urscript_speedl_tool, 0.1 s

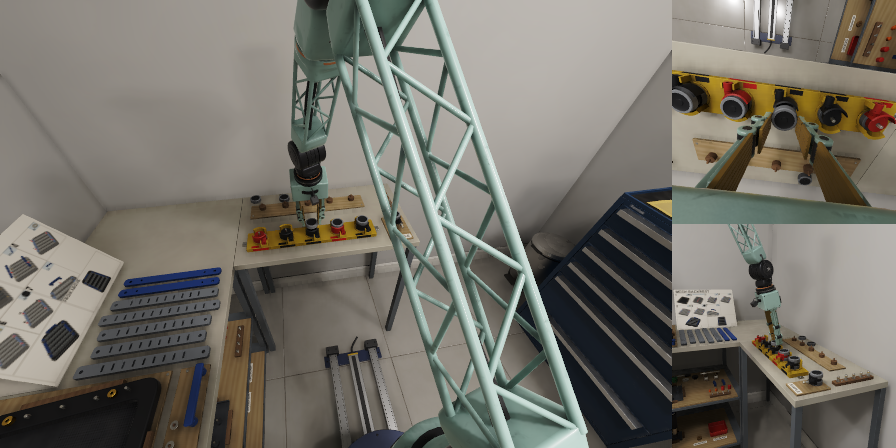R -97 684 774, -4 97 24, -99 0 -17, 48. Base. Camera 780, 0 68 74, 100 0 0

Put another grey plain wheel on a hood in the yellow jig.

speedl(in_tool([0.006, -0.001, 0.020, 0.00, 0.00, 0.00]), a=5)
rq_move(199)
set_base([0.000, 0.000, 0.00])
